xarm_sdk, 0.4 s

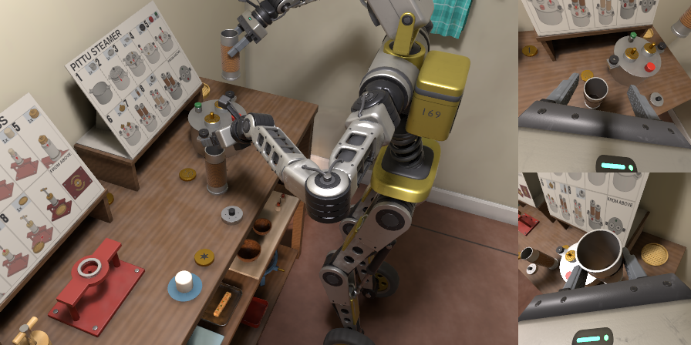R 569 -66 270, 58 53 -62, 68 -74 0, 57. L 437 263 201, 69 -37 -62, -47 -88 -1, 88. Base. Camera -80 1208 1051, 29 -68 -68, -92 -40 1
right.set_servo_cartesian([569.4, -66.5, 269.6, -179.5, -52.0, 42.1])
right.set_gripper_position(443)
left.set_servo_cartesian([437.3, 262.6, 201.1, -179.5, -51.8, -28.7])
left.set_gripper_position(681)
base.move(0.0, 0.0, 0.0)

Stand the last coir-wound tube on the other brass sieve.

right.set_servo_cartesian([606.8, -32.4, 282.1, -180.3, -52.0, 41.5])
right.set_gripper_position(362)
left.set_servo_cartesian([432.6, 275.8, 181.7, -180.0, -52.2, -29.3])
